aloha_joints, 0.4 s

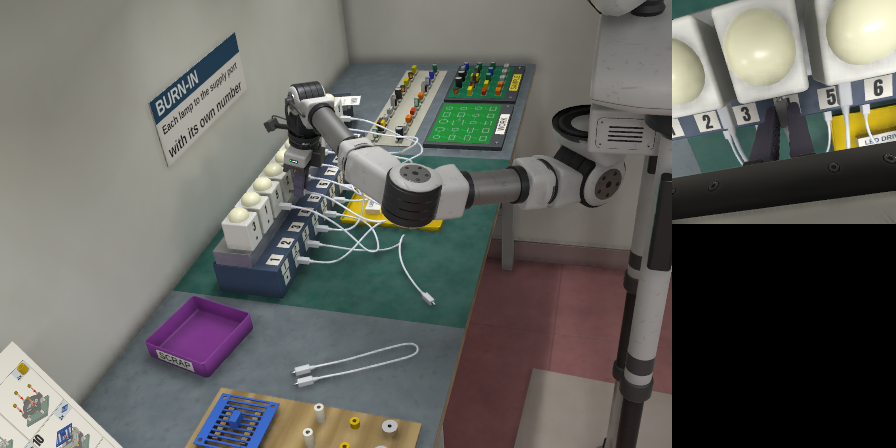R joints -46 100 81 90 89 90 134, 834 2 136, 23 1 -97, 3 -100 0, 11. Torso joints 561. Base. Camera 209 1192 926, 35 -75 -56, -93 -34 -13
[-0.804, 1.753, 1.415, 1.573, 1.556, 1.568, 2.332, 0.10, 0.561, 0.000, 0.000, 0.000]

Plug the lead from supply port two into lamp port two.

[-0.775, 1.751, 1.424, 1.516, 1.562, 1.564, 2.361, 0.00, 0.561, 0.000, 0.000, 0.000]
